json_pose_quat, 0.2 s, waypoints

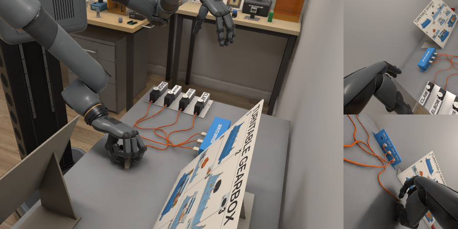R 591 -59 9, 47 -19 -86, 82 46 35, 5, tips 17 31 107, 25 62 110, 6 44 72, -13 40 64. L 492 355 245, 0 0 -100, -100 0 0, 96, tips 17 13 122, 29 -106 123, 6 -107 125, -18 -107 121. Base. Camera 1064 -432 564, -56 62 -55, 71 70 8
{"right": {"position": [0.591, -0.059, 0.009], "rotation": [0.258, 0.519, 0.813, 0.048], "gripper": 0.005, "thumb": [0.017, 0.031, 0.107], "index": [0.025, 0.062, 0.110], "middle": [0.006, 0.044, 0.072], "ring": [-0.013, 0.040, 0.064]}, "left": {"position": [0.492, 0.355, 0.245], "rotation": [0.001, 0.707, -0.707, 0.000], "gripper": 0.096, "thumb": [0.017, 0.013, 0.122], "index": [0.029, -0.106, 0.123], "middle": [0.006, -0.107, 0.125], "ring": [-0.018, -0.107, 0.121]}, "base": [0.000, 0.000, 0.000]}

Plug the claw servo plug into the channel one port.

{"right": {"index": [0.025, 0.062, 0.109], "middle": [0.006, 0.044, 0.074], "ring": [-0.013, 0.041, 0.065]}}
